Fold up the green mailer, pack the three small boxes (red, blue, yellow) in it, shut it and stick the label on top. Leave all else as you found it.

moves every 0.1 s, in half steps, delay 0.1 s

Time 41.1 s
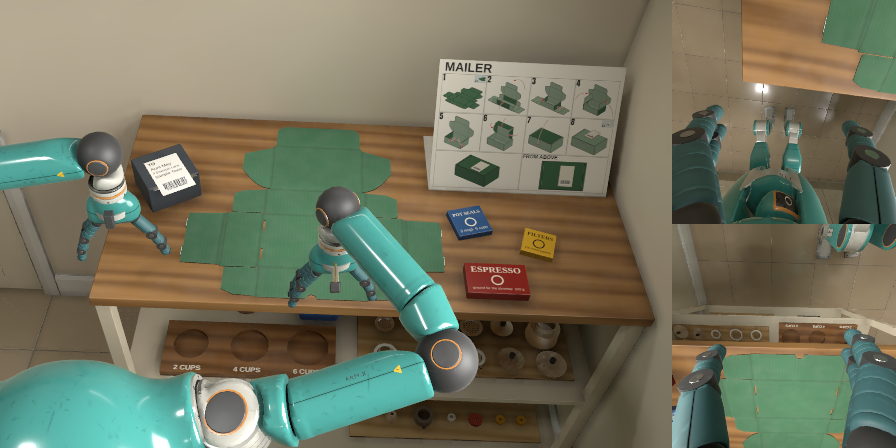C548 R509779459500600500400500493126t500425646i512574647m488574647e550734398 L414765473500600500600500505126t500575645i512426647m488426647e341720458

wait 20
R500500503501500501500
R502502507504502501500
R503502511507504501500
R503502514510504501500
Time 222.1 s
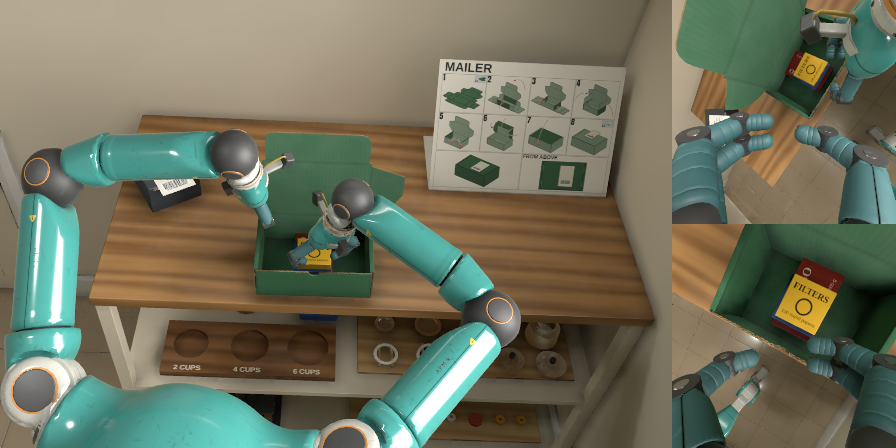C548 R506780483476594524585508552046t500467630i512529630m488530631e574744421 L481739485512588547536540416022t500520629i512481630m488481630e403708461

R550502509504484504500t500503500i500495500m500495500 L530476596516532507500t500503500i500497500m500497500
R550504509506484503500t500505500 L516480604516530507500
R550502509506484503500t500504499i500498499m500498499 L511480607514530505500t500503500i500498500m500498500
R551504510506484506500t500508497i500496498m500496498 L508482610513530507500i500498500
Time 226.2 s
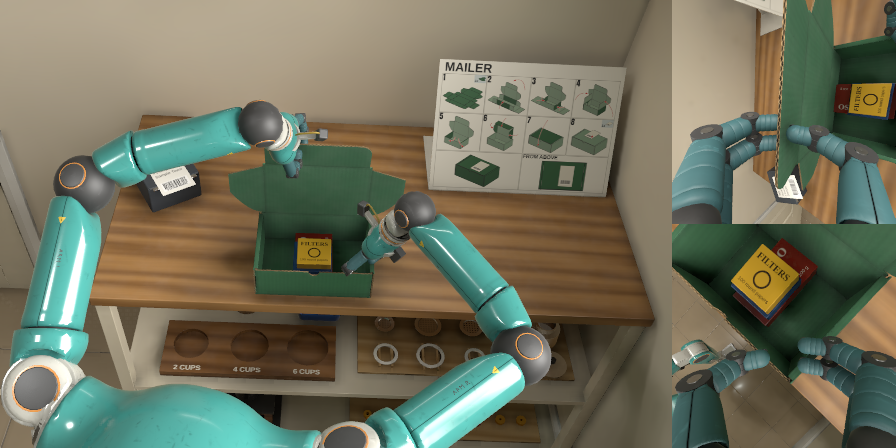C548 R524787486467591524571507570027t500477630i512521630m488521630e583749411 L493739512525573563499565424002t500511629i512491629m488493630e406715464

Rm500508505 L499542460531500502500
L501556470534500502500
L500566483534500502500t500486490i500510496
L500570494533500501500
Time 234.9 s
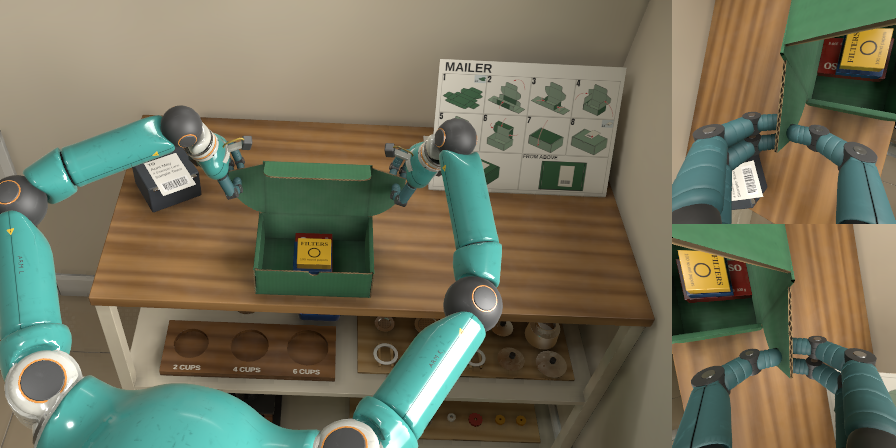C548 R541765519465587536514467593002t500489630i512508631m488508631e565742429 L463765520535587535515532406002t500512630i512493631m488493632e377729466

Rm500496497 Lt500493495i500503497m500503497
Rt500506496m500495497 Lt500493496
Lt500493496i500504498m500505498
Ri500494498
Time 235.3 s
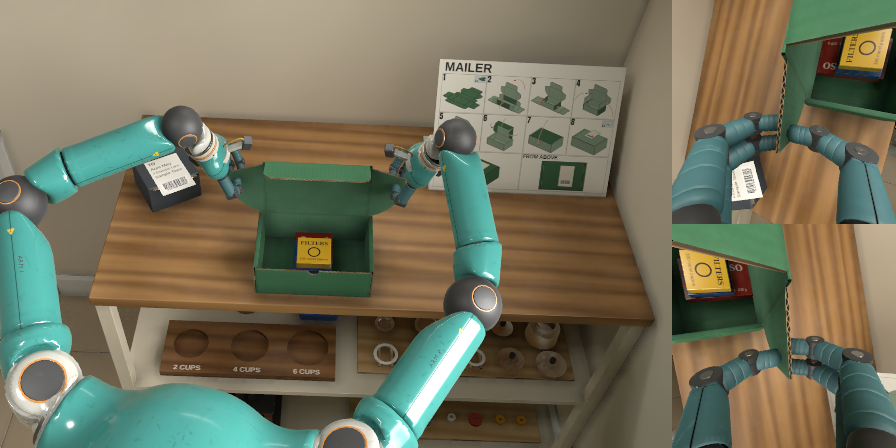C548 R541765519465587536514467593001t500489629i512507630m488507630e565742429 L463765521535587535515532406001t500511629i512493630m488492630e377729466

Rm500496498
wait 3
R500500489500516500500 L501500487501486499500
R498500476500532503500 L501502476503470497500
R497500472500536506500 L505502472501464496500
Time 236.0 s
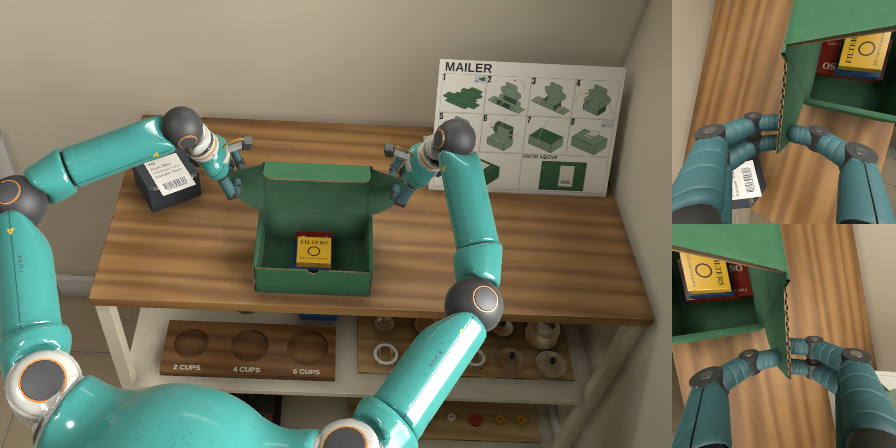C548 R541765518468587538522467592001t500489629i512506631m488507630e569743426 L463765519533587538522532408001t500511629i512493630m488493630e376728465

R495502473499536507500 L506502473498464493500
R491502478495534509500 L508504477493468490500e507488498
R490504479489532512500 L511504480488468489500e510486498
R487502479488532513500 L512502479488468486500e510494501
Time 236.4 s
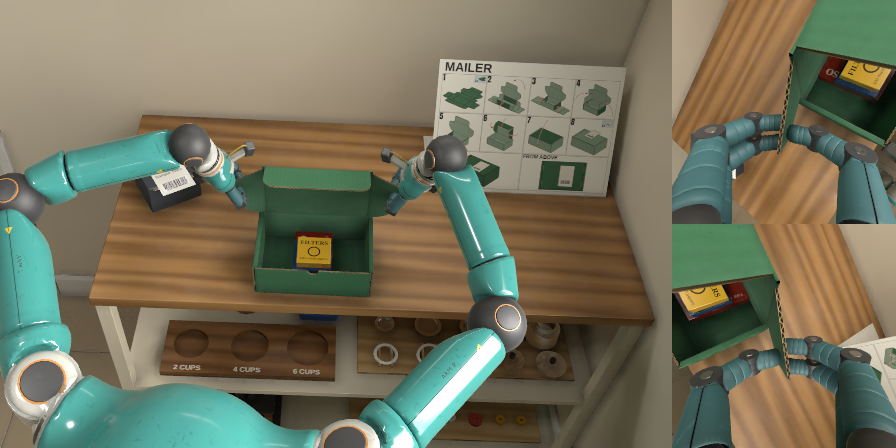C548 R540766512475586544547471583000t500489629i512505631m488507630e575743420 L463766514527586543546528416000t500510629i512494630m488493630e377726465

R485504481489532514500e508492489 L514504480488468486500e509500503
R485504481489532514500 L512504481488468486500e511496503
R485504481488532516500 L514504480488470486500
R485504483488530519500 L517504483490472482500
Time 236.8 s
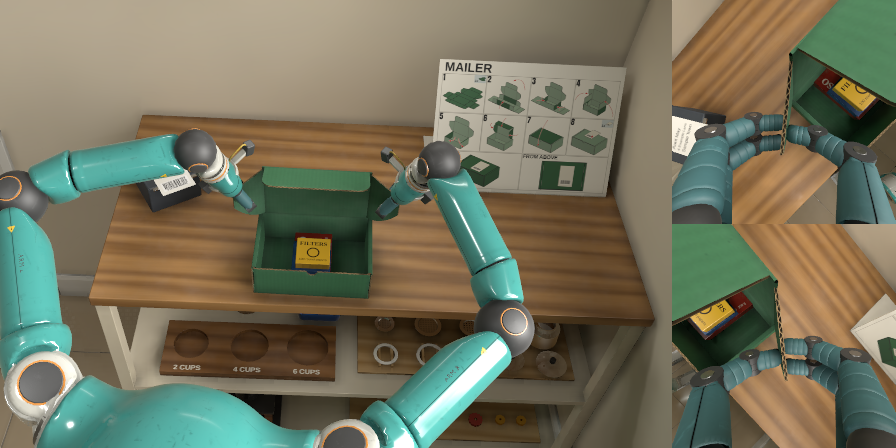C548 R538766508477587543568483571000t500490629i512505630m488506630e577742418 L465766510525587542568515428000t500510629i512494630m488493630e379725465

R483504486489528520500 L517504485491472480500
R481504488491528521500 L518504487492472479500
R481504488492528523500 L518506487492472479500
R481506488492528523500 L518506487492472476500
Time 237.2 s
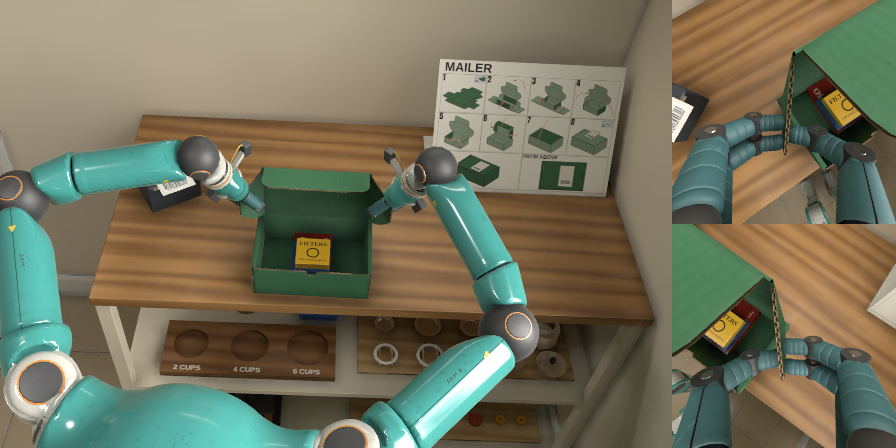C548 R535767505473586543584499555000t500490629i512506630m488506629e579743416 L469767507529586542583500444000t500510629i512494630m488494629e379726465

R480506489492528523500 L518508487492474476500
R480506489493528524500 L517508488492472479500
R481506491493528524500 L518506490492472479500
R481506493493530521500 L520506491495472479500
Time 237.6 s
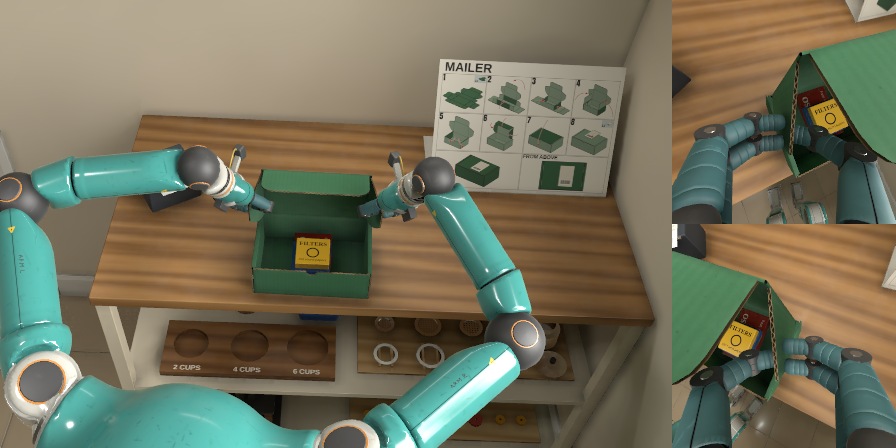C548 R532768502468583546592516535000t500489629i512506630m488506630e581745413 L472768504533583544591483463000t500511629i512493630m488493630e378728466

R480504495496530518500 L520506494497472480500
R483508492502526518500 L517510491502474483500
R486514489512522517500 L514516486511478486500
R493524482523512511500 L508526480522488491500e504502501
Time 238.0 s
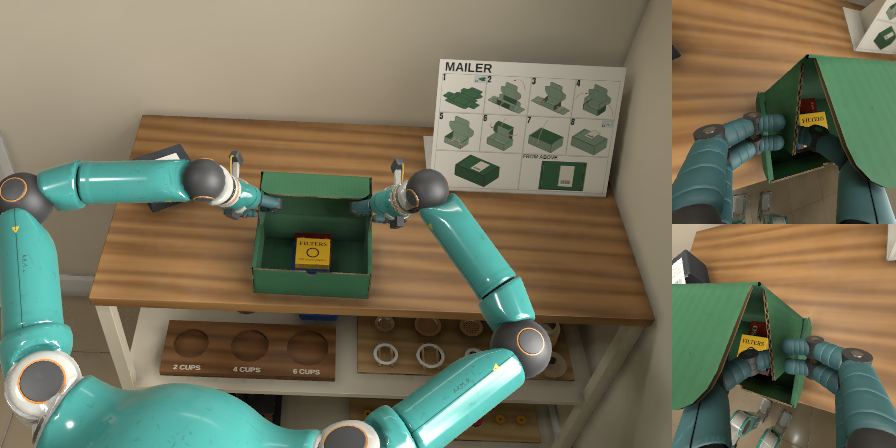C548 R528769501468579553595529515001t500488630i512506630m488507630e584746408 L475769502535578552594470481001t500511630i512493629m488493630e380729467

R500530477531502502500 L502532474531498499500
R502534477535496498500 L499536475534504502500
R502534480532494498500 L500534477534508502500
R501522487520496500500 L501524487521506501500
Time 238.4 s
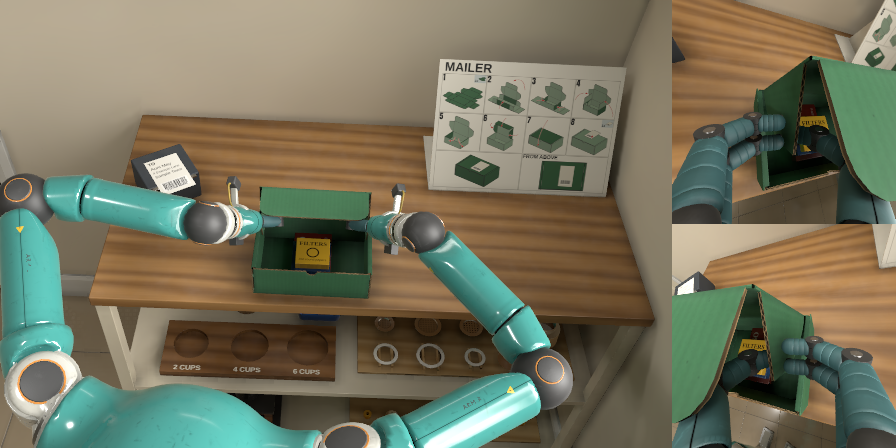C548 R527774496468564570594526520002t500488630i512506630m488507630e591749395 L476774498535564569593473477002t500511630i512493629m488493630e380731467

hold
R499502501501498501500
R499502501500498500500
hold
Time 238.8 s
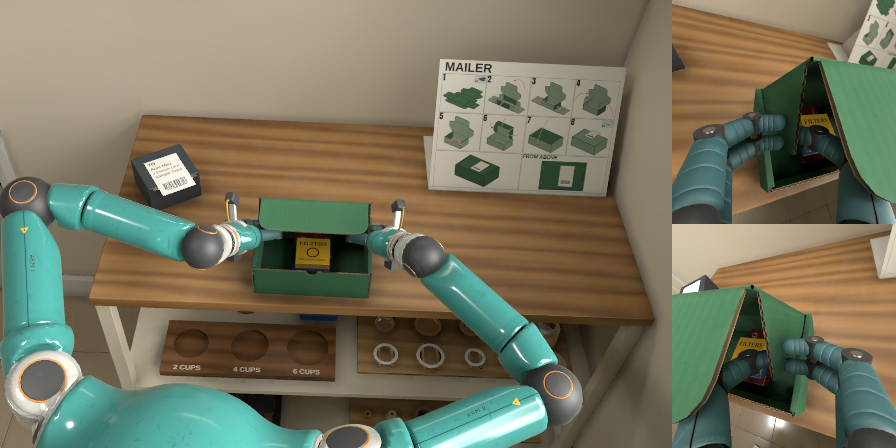C548 R527776495467559573594525523002t500488630i512506630m488507630e592750394 L476776497536559572593475474002t500511630i512493629m488493630e381732468

Rt500508495i500496499 L500500500500500500500
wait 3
L500500500500500500500
hold
hold
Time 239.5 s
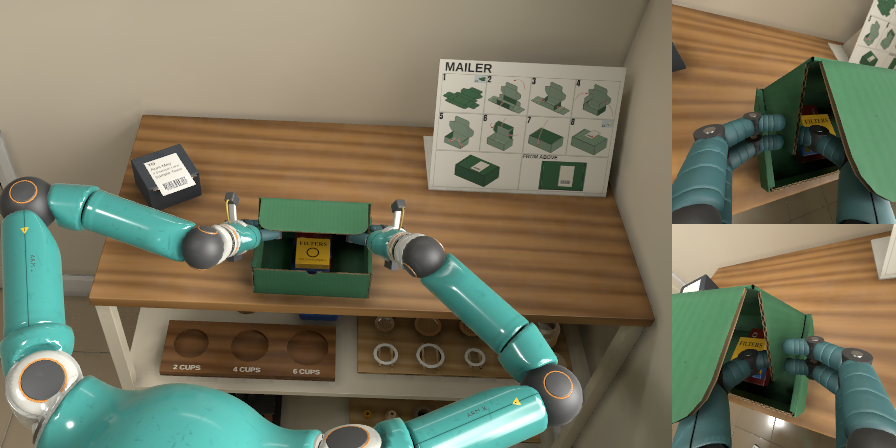C548 R527776495467559573594524523002t500488630i512506630m488507630e592750394 L475776497536559572593475474002t500511630i512493630m488493631e381732468

hold
Lt500492495i500504499
Lt500496498i500502500m500502499
L501502501500502500500t500501500i500500501m500499500
L501504501t500502500i500498500m500498500
Lt500503500i500497500m500497500
Lt500504500i500496500m500496500
Li500494500m500494500
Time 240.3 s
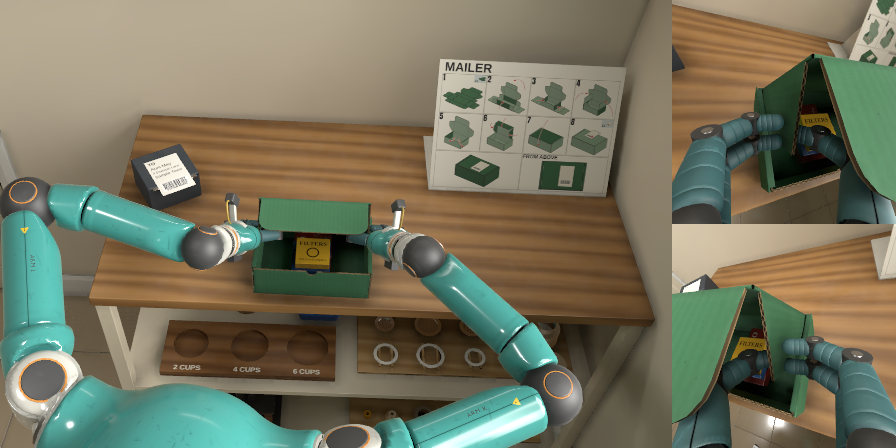C548 R527776495467559573594524523002t500488630i512506630m488507630e592750394 L475776497536559572593475474007t500514630i512490630m488490631e381732468

Lt500502499m500494500
Lm500495500
Lm500496500
Lm500499500
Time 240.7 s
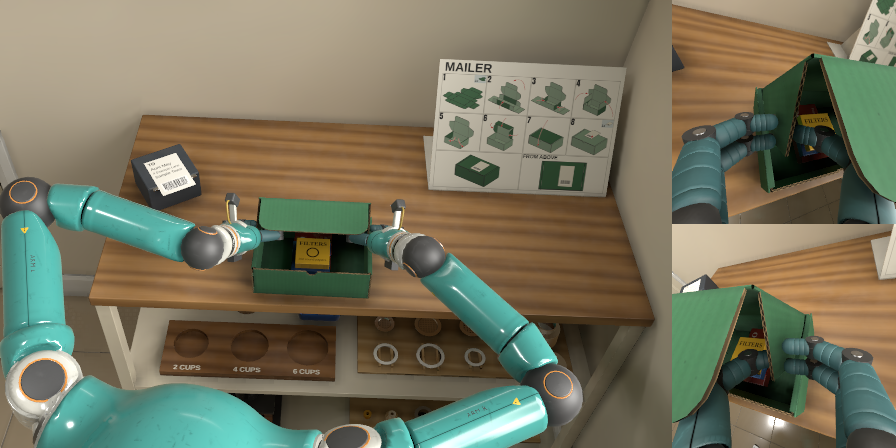C548 R527776495467559573594524523002t500488630i512506630m488507630e592750394 L476776497536559572593475474015t500516629i512486630m488484631e380732468

L497490492i500499501m500501500
L492476476t500501500m500501500
L481466468i500499500
Rt500508494i500496500 L468468470499500501500i500499500
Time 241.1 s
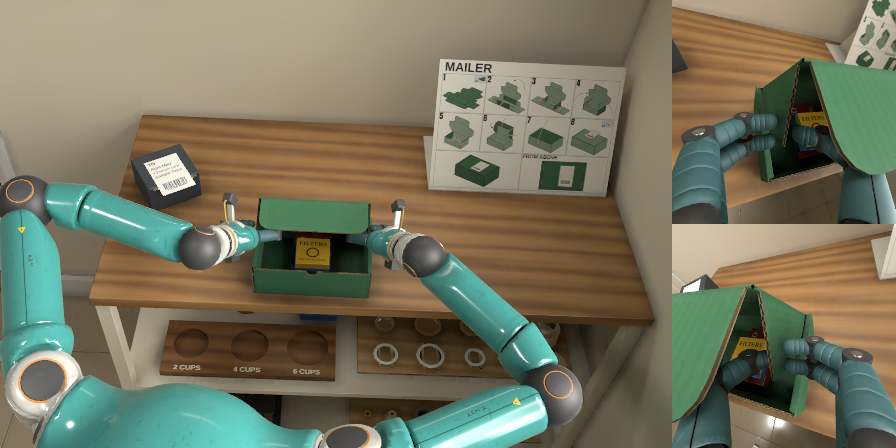C548 R527776495467559573594524523002t500488630i512506630m488507630e592750394 L474772492536559572593475473015t500517629i512485631m488484631e379730466

L453472477
L437480487t500501500i500499500
R500512497507500498500 L448478494490486496500t500503500i500497500m500498500e458482474
R498526493518500498500 L477468500473466491500t500501500i500499500m500499500e505468491
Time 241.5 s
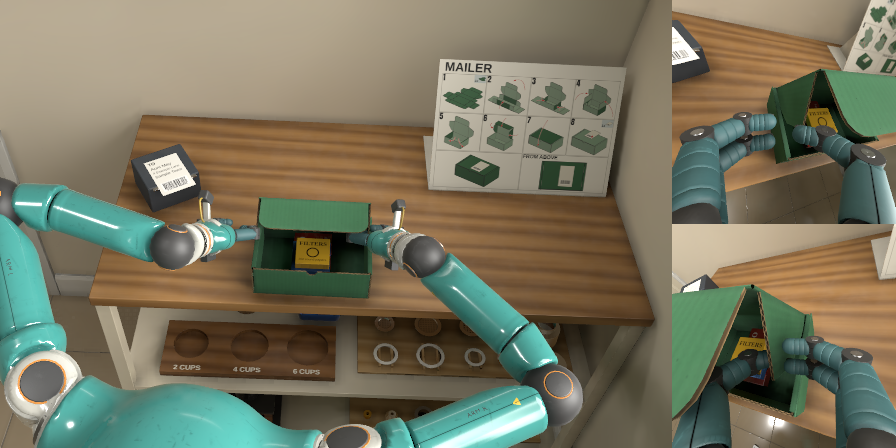C548 R527776495467558575594523523002t500488630i512507631m488507630e592750393 L462766489534561572594473478017t500518629i512484631m488484631e368726461

R500538489525500499500 L501460501463454487500t500505500i500495500m500495500
R500542489530500501500 L509460503460450487500t500501500i500499500m500499500
R497530492524500501500 L511466505460450487500t500506500i500494500m500494500
R497516494 L517472505460450487500t500502500i500498500m500498500
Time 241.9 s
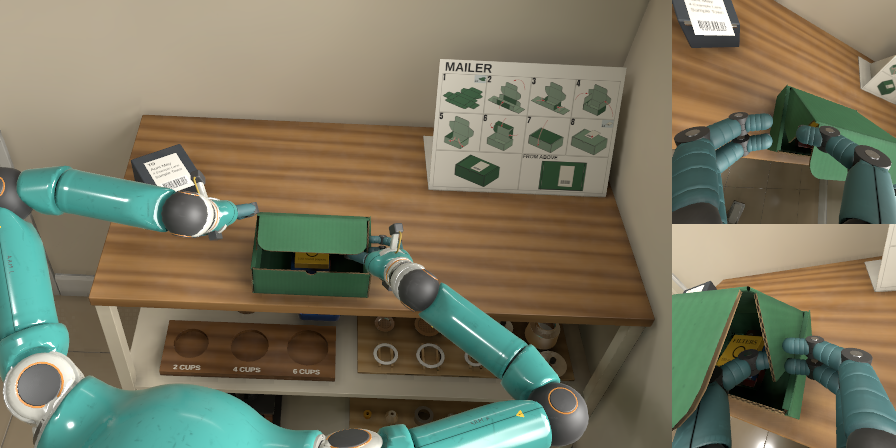C548 R527783493468543584595518527002t500488629i512507632m488508631e594756387 L463758489517578561591464520024t500521629i512481631m488480631e378720462

R499506499 L524480507460450487500t500507501i500493500m500493500
L530486506460450487500t500502500i500498500m500498500e558486509
L533492506460450487500t500507501i500493500m500493500
L537496508461450485500t500502500i500498500m500498500
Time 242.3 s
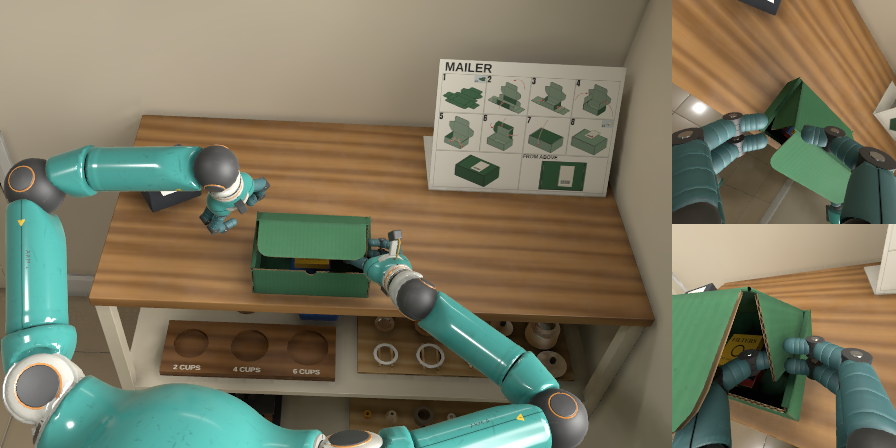C548 R527783493468542585595517527002t500488629i512507632m488508631e594756387 L469756490506592538571469563034t500526630i512476631m488475631e391717464

L538498509463452487500t500507500i500493500m500493500
L540498510463452487500t500502500i500498500m500498500
L541500509461450485500t500506502i500493503m500493503
Ri500495497 L538500509461450485500t500503503i500499501m500499501
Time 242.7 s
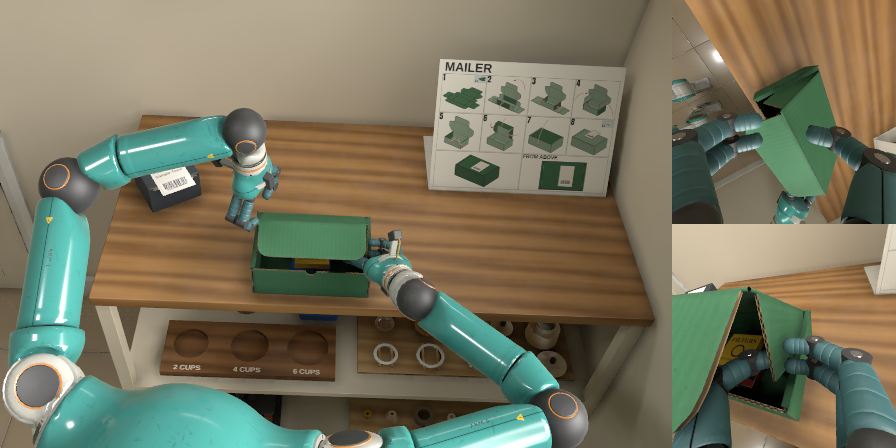C548 R527783493468542585595517527002t500488629i512507632m488508631e594756387 L477755491506599512540487591044t500531630i512471631m488470631e403719466

L541502509461452485500t500504503i500493506m500493506
L548504507461452485500t500504505i500496503m500496503
L567510506471462489500t500504504i500494504m500495504
L586516502486478495500i500497502
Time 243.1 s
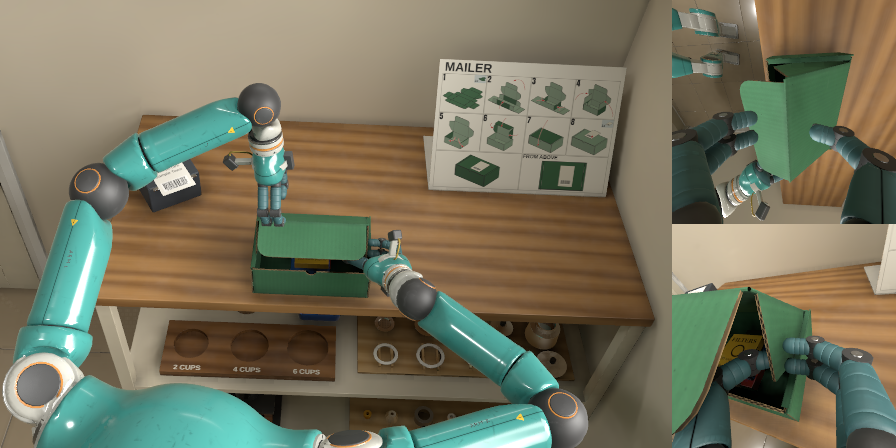C548 R527783493468542585595517527002t500488629i512507631m488508630e594756387 L489756491515598488507511599055t500537635i512465636m488465636e416723467

L575516500494492497500m500498502
L537508499m500499501
hold
hold
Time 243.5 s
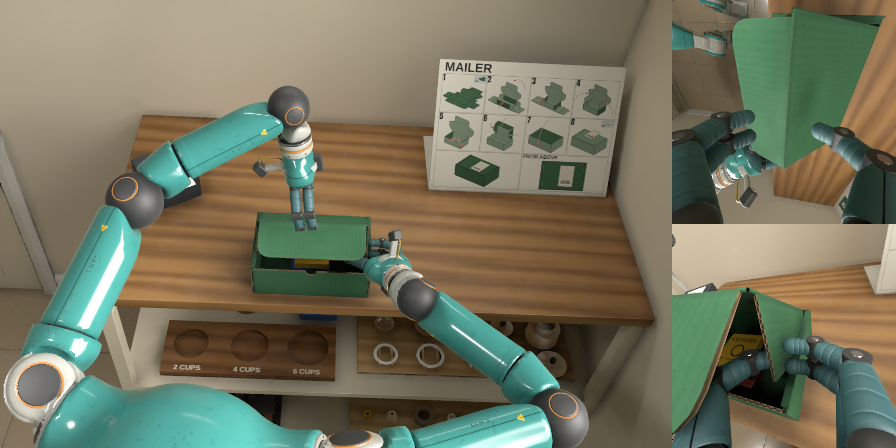C548 R527783493468542585595517527002t500488629i512507631m488508630e594756387 L498758491517598486504514599059t500538636i512462637m488463638e426724464

hold
L500504500i500501499m500501499
Rt500511492i500491495m500492496 L499518499t500500499
Rt500516488i500487492m500488493 L497532497501498501500t500499499i500501500m500501500
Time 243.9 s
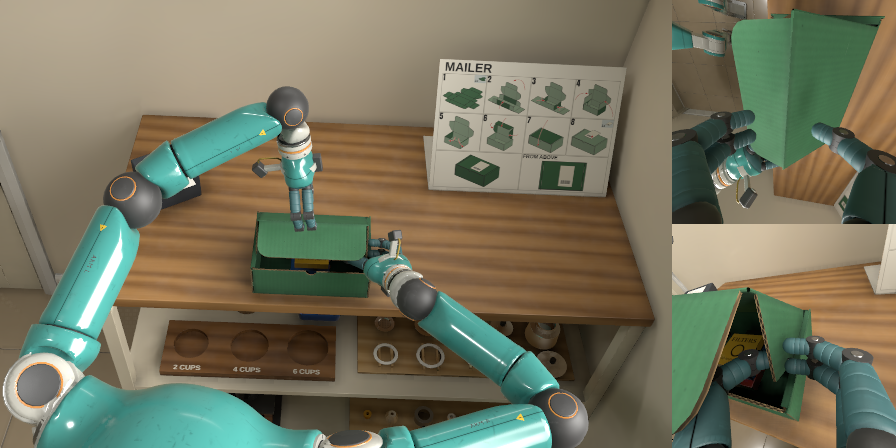C548 R527783493468542585595517527002t500489629i512507631m488508630e594756387 L498760491517598486504513599058t500538636i512463637m488463637e425725465

Rt500517488i500486492m500487493 L498538496i500501499m500501499
Rt500513491i500489494m500490495 L497536494501500501500t500499499
Rt500504497i500497498m500497498 L497524497501500501500
R501500501t500498500i500502500m500501500
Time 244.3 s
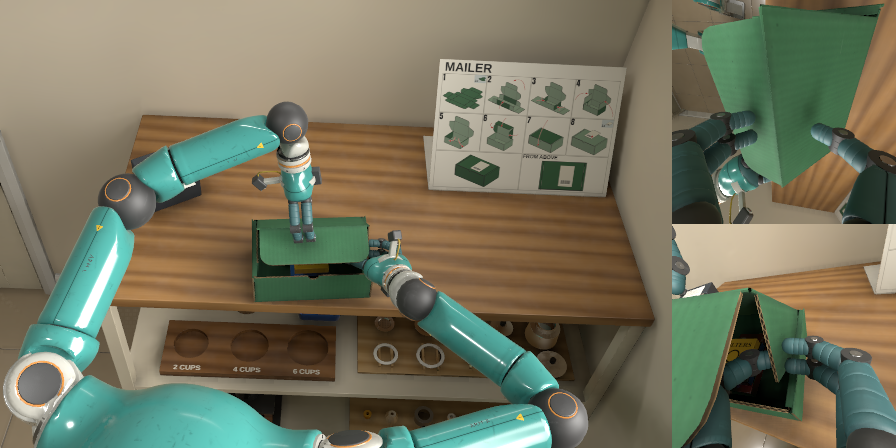C548 R527784493468542585595517527001t500489629i512506631m488508631e594757387 L498766490516598487503512599056t500537635i512463635m488464636e422727467

R501498501t500497500i500503500m500502500
Rt500496500i500505500m500503500
Rt500495500i500506500m500505500 Li500502501
Rt500494501i500507500m500505500
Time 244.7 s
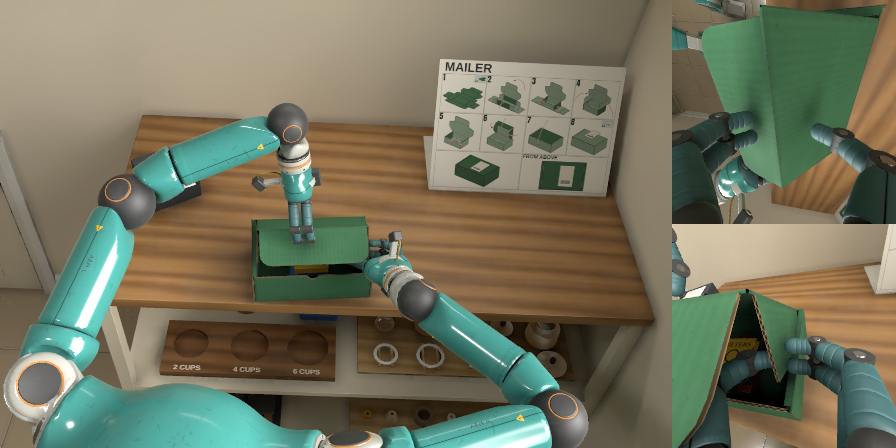C548 R527784493468542585595517528008t500485629i512510631m488511631e594757387 L498766490516598487503513599056t500537635i512463635m488464636e422728467

Rm500504500
Rt500496500 Li500503502
Rt500498500i500501499
R500498497t500498500i500501499m500501500
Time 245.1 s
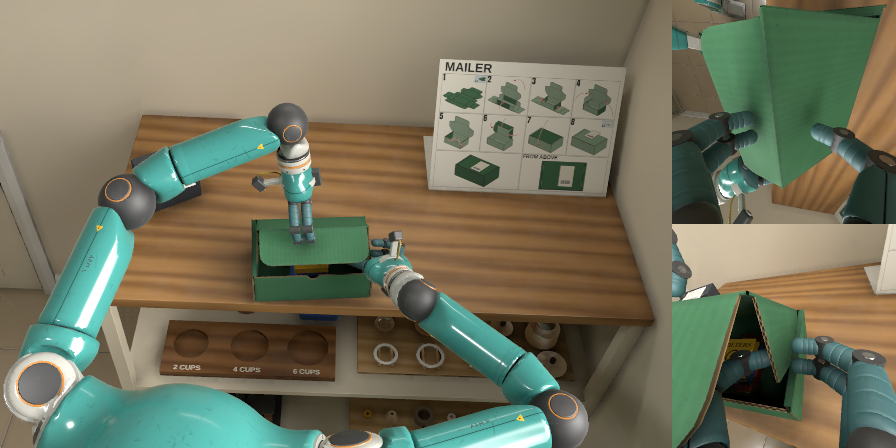C548 R527783493467541585595517528017t500480629i512515631m488514631e594757387 L498766490516598487503513599056t500537635i512463635m488464636e422727467

R504488482t500499500m500501500 Li500504502
R509478464
R522474457m500501500 Li500506501
R536476462
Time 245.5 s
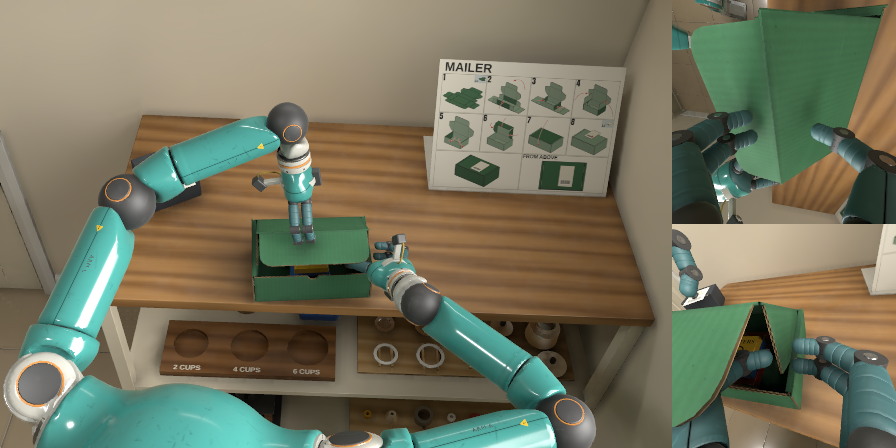C548 R529780487468541585595517528019t500480629i512516630m488515631e596751380 L498766489516598487503513599058t500537635i512460637m488464636e422727467

R553482473 Li500508500
R566484483t500501500 L499510504506500500500t500498498i500507497m500502497
R568484490 L500516503518500501500t500498500i500502500m500501500
R562480496500500500500t500503500 L501518501531500499500t500494498i500503499m500504499
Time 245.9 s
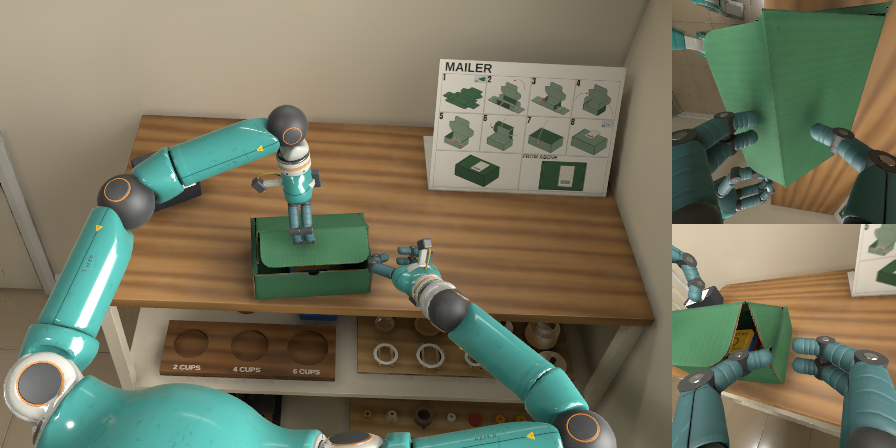C548 R542776482467542585594518528018t500480629i512516630m488516631e595739368 L498768490515598492502508600052t500535634i512467635m488466635e420727467

R559478499 L501518499538500501500t500492498i500504499m500505499
R555478500 L501520501537500502500t500497499i500502500m500503499
R535486501 L500520503537500502500i500501500e482480496
L500520503538500503500t500502500i500501500
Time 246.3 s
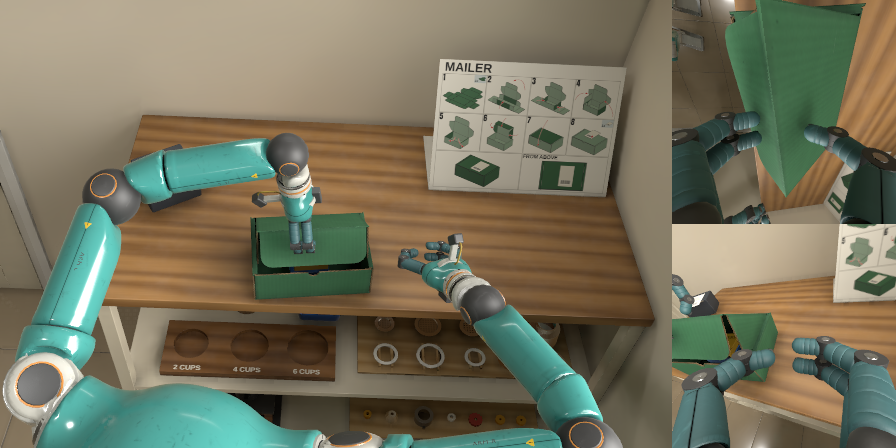C548 R553772482467542585594518528016t500483629i512516630m488516631e594733362 L498772491515597520502480598045t500530633i512468635m488469634e415724467

L500514503538500503500i500501499m500499499
L500514503538498503500t500500499m500500499
L500514503538498503500t500499499i500501499
L501516501537498505500i500501499m500501499
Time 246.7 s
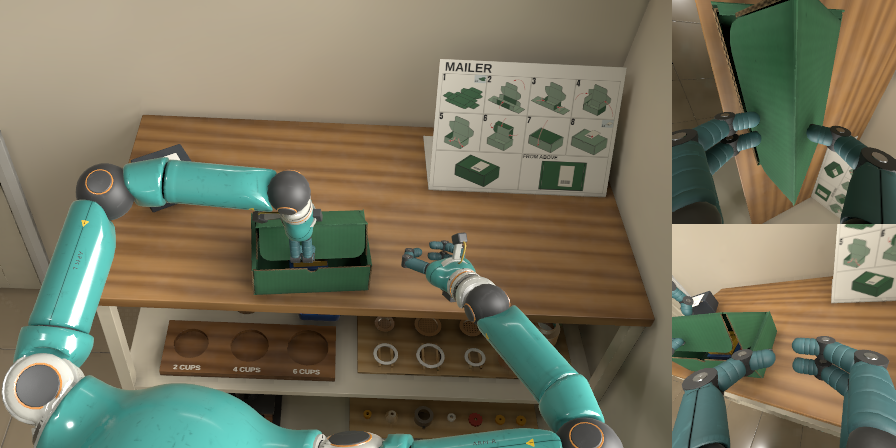C548 R553772482467542585594518528016t500483629i512516630m488516631e594733363 L498774492512587547502452588047t500532632i512468633m488469633e415721466

L501524496536496506500
L500530492531494508500t500498499
L498532487519496507500m500500499
L498528484504498504500i500501500
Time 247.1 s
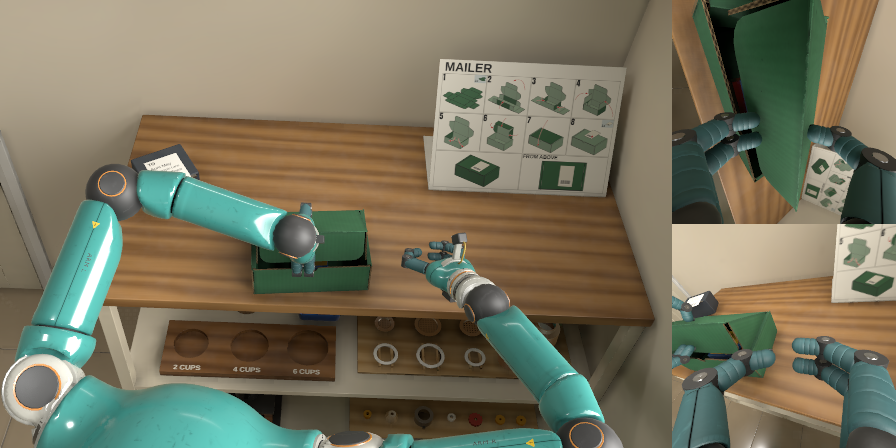C548 R553772482467542584594518528016t500483629i512516630m488516631e594733363 L498779490507576565502435576046t500532631i512468633m488470633e420720464

L498520484485496505500t500498499
L500510486469496506500i500502499
L500506489463496506500
L501508487463498504500t500498499m500500499
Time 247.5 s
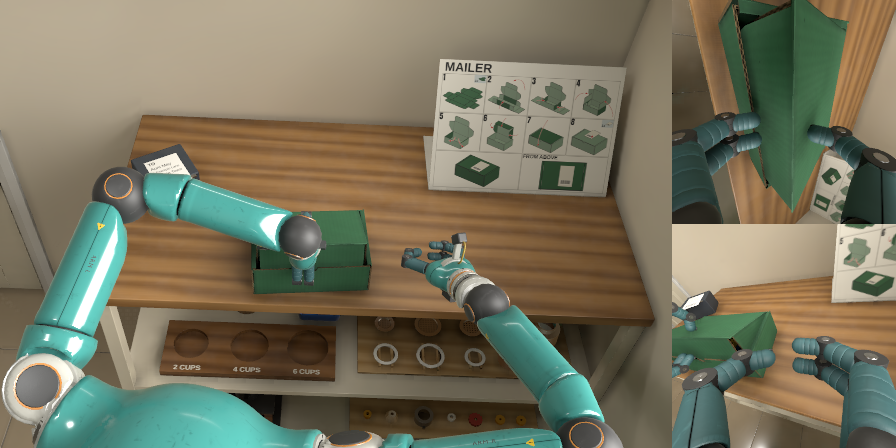C548 R553772482467542584594518528016t500483629i512516630m488516631e594733363 L497782487502586551502449586046t500532631i512469632m488470632e421722465

L500508489470500502500
L500506494483500500500t500501499i500499499m500499499
Lt500500499
Lt500500499
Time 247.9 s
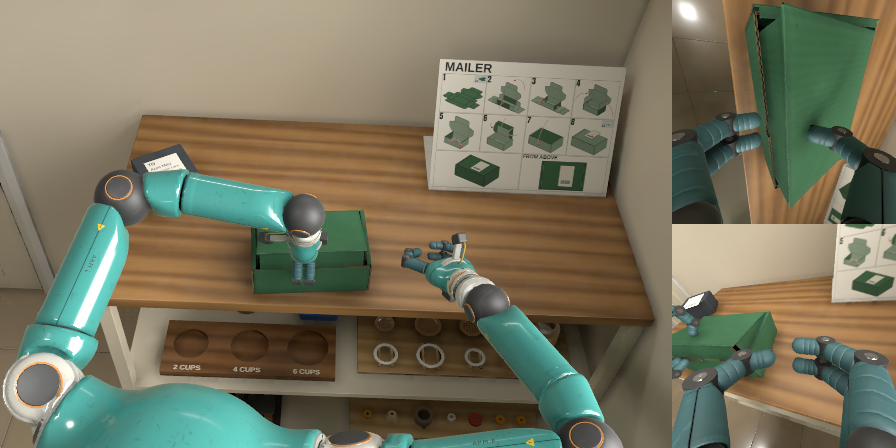C548 R553772482467542584594518528016t500483629i512516630m488516631e594733363 L497783485501592538502462592047t500533630i512469631m488469631e421725466

Lt500499499
L501504499494500500500
R501500499 L501508496489500500500
L501514493483500500500
L501518493482500502500t500498500
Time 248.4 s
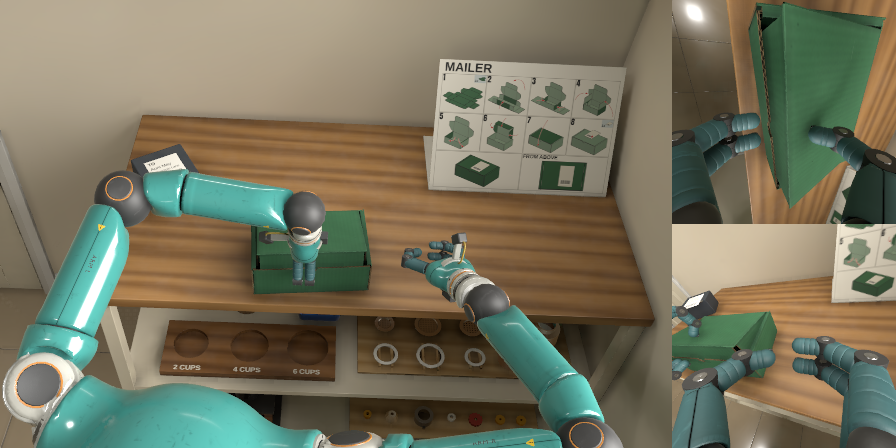C548 R553772482467542584594518528016t500483629i512516630m488516631e594733362 L498784485501594533502467594048t500533629i512469631m488469631e421726467

L501522493483500500500
L500524494486500500500
L498528496486500500500t500498500
L500526494489500500500t500498500
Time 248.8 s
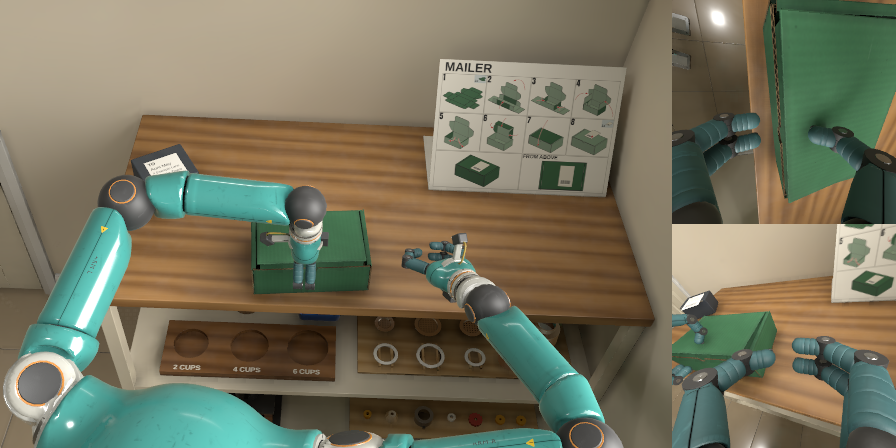C548 R553772482467542584594518528016t500483629i512516630m488516631e594733362 L498789483501598522502478598047t500532629i512469631m488469631e422730468

L500518497
L500506500497500500500
hold
hold
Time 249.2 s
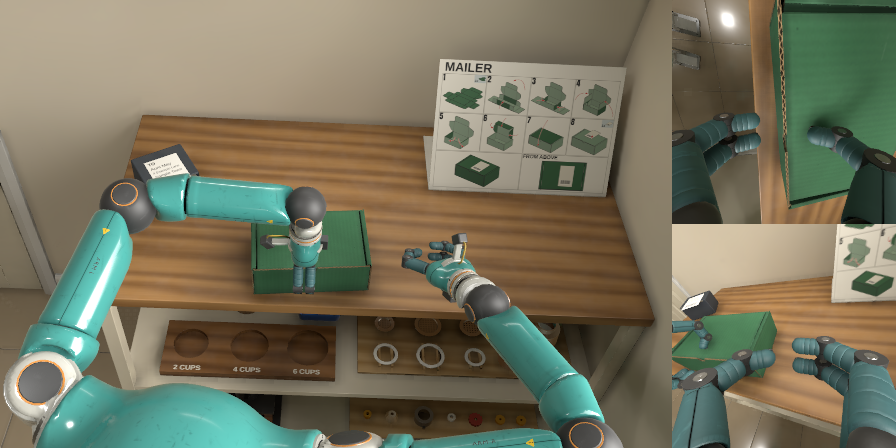C548 R553772482467542584594518528016t500483629i512516630m488516631e594733362 L498791483501598518502482598046t500532628i512469631m488469631e422732468

R476504525479498499500t500499500i500501500m500501500 L499468499t500499501
R450508549456496497500t500498500i500502500m500502500 L497430500500500500500t500498502i500501500m500501500
R438508562446496496500m500503500e496572643 L478426517507496501500t500499501
R435510562442496494500i500502500m500502500 L447454535516488504500t500499500i500502500m500502500
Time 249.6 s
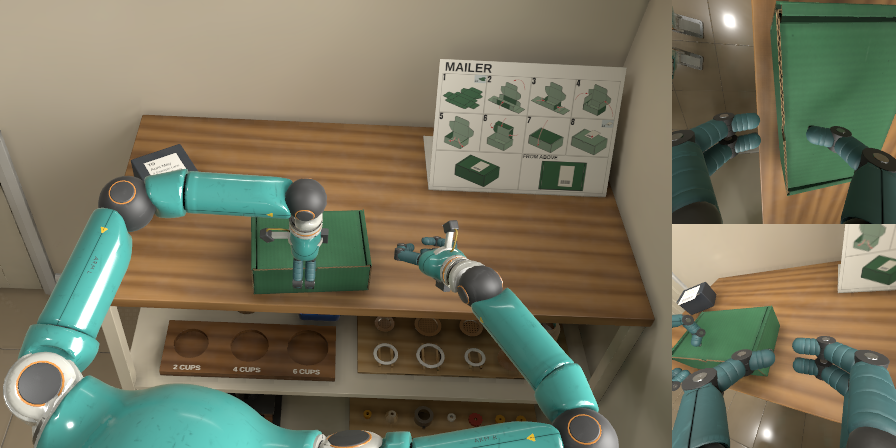C548 R546773488466559574594522526018t500482629i512517630m488517631e595744381 L497782483501598518502482598045t500530630i512469631m488469631e420726467

R431510564439494494500t500498500i500503500m500502500 L425480550521484507500
R429512565439494494500i500502500 L418496557524484507500t500499500i500502500m500502500
R436512558443494493500t500497500i500503500m500503500 L422506553523484505500t500498499i500502499m500501499
R444510549450496494500m500502500 L433506544520486505500t500499500i500501500m500501500
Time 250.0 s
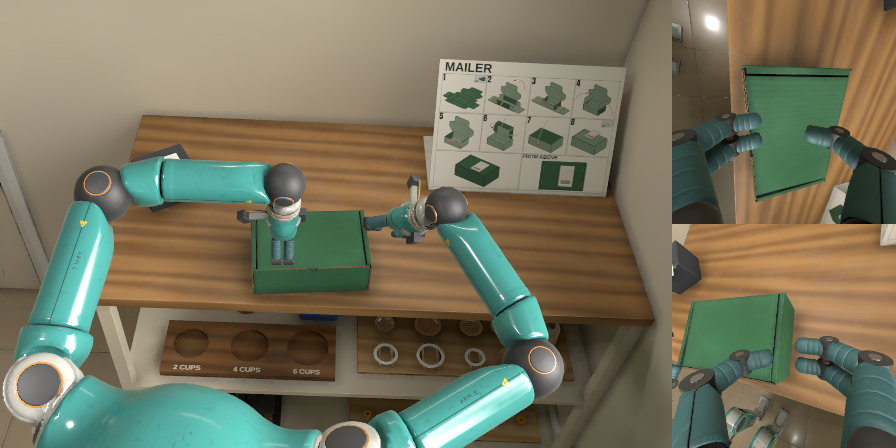C548 R533776502466585540594529518022t500480629i512519631m488519631e578748417 L481778494494594533493466594042t500530630i512471631m488471631e408723468

R453510543457496495500 L439504541519488507500t500499500i500502500m500502500
R472508526476498496500 L432504545521486507500t500499500i500502500m500502500e459492497
R490504510491500497500 L422506553524482507500t500498500i500503500m500502500e455492495
L418506554526482508500t500498499i500502499m500502499
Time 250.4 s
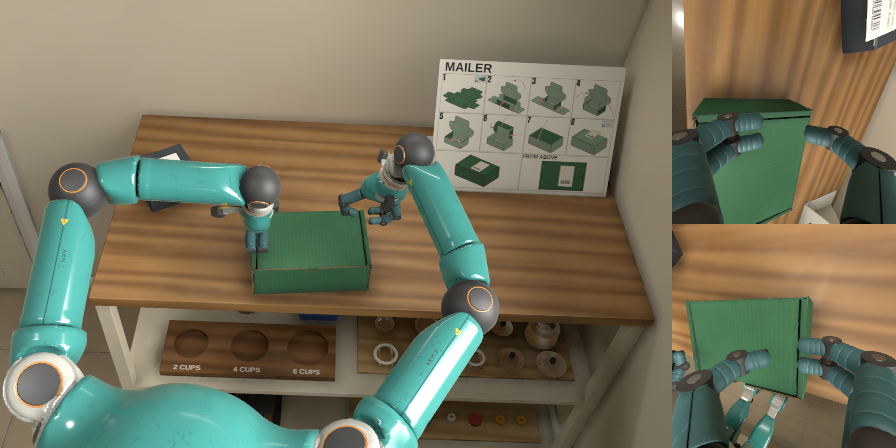C548 R524778508468593516594531513026t500478629i512521631m488521631e563745431 L466779505486587546484452586039t500528629i512473631m488473631e399722467

L418506557526482508500t500499500i500503500m500502500
L416508558524484507500i500502499
L415508557526484508500t500495499i500505499m500505499
L418510557526482508500t500501500i500501500m500501500
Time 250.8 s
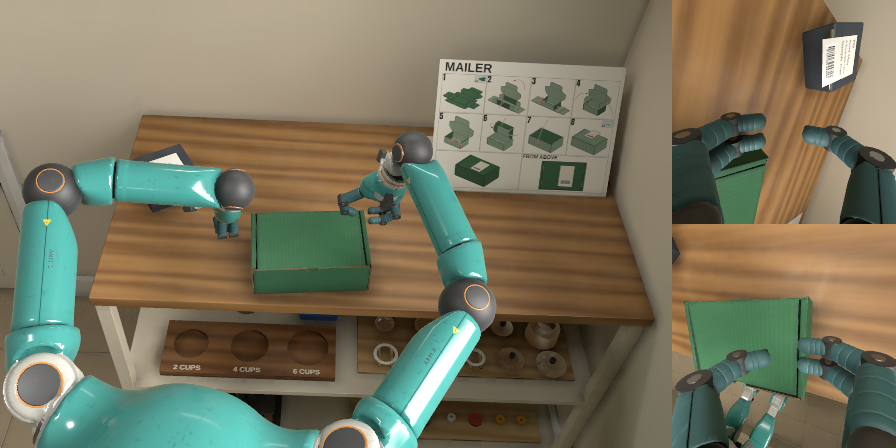C548 R525778508468593516594530513026t500478629i512521631m488521631e563745431 L448781518475576559477436573035t500527629i512475630m488475630e389724467

R500500500 L422516555526482508500t500496499i500504499m500504499e473512499
L437544548528480508500t500500501i500501501m500501501e492522506
L457568536528482508500t500498500i500502500m500502500
L481552520517490505500t500494498i500505499m500505499
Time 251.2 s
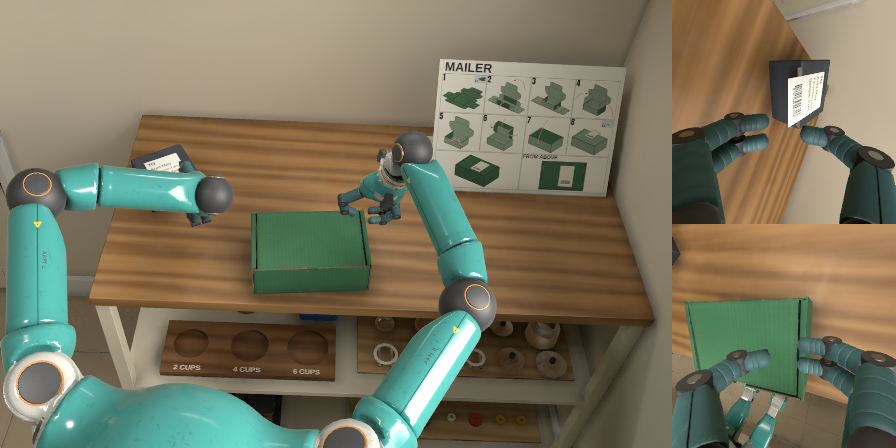C548 R525778508468593517594530513026t500478629i512521631m488521631e564745431 L433787530462562569472421555029t500524629i512478630m488478630e387730469

L493520507t500499500i500501500m500501500
L500500500i500499501m500499501
Lm500498501
L500500503t500501501
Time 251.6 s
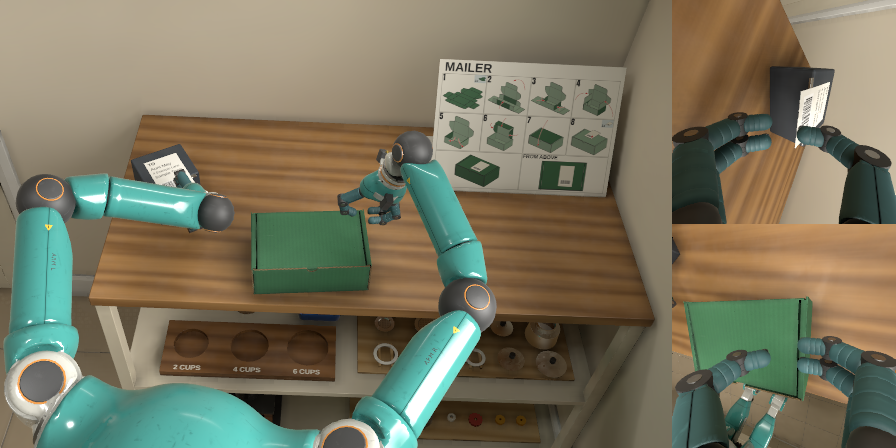C548 R525778508468593517594530513026t500478629i512521631m488521631e563745431 L431791531459558571471418550026t500522629i512480630m488479630e387732469

L493500516500498500500
L484500529t500499500i500501500m500501500
L480500536
L478500537
